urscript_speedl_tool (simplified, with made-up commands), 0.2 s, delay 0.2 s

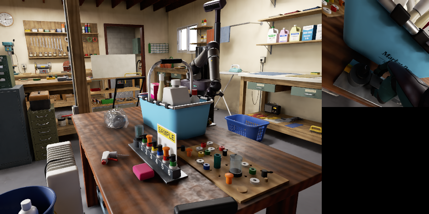R 258 404 1384, -1 100 0, -93 -1 -38, 29, tips 9 26 123, 23 69 125, 5 70 125, -11 44 56, -22 42 51. Base. Camera 435, -1 22 97, 100 3 0

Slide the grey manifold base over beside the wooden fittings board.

speedl(in_tool([0.000, 0.000, 0.000, 0.00, 0.00, 0.00]), a=5)
rq_move(219)
set_thumb([0.000, 0.000, 0.000])
set_index([0.000, 0.000, 0.000])
set_middle([0.000, 0.000, 0.000])
set_ring([0.000, 0.000, 0.000])
set_little([0.000, 0.000, 0.000])
set_base([0.082, 0.258, -0.01])
